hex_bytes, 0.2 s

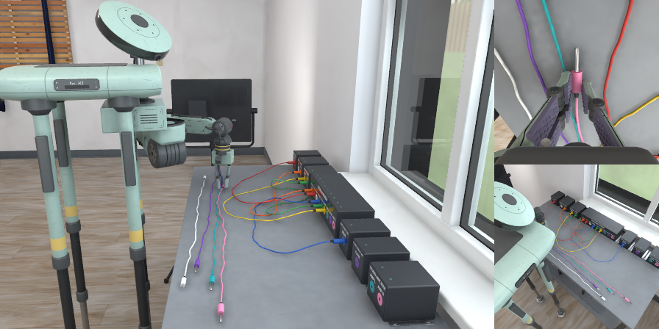R -101 575 1648, 0 100 0, 98 0 -20, 13. Base. Camera 597, 0 29 96, 100 0 0

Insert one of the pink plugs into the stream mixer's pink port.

7D584B6BE7FC7FD84CFFF800800800
